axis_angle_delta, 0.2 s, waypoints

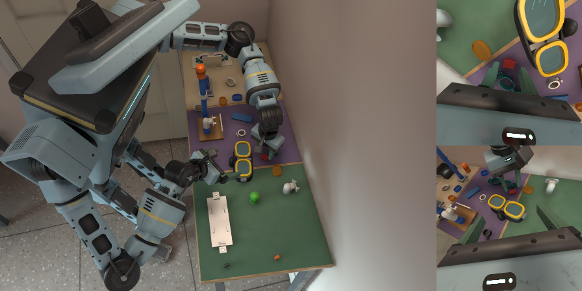R 397 25 145, 47 68 -57, 83 -56 0, 110. L 509 161 54, 1 0 -100, -92 40 0, 43. Base. Camera 577 -541 1122, -19 53 -83, 96 29 -3

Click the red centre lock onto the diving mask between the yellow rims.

right position: 0.0 0.0 0.0
left position: 0.0 0.0 -0.6; rotation: 0.17 -0.33 0.93 0.1
base: 0.0 0.0 0.0
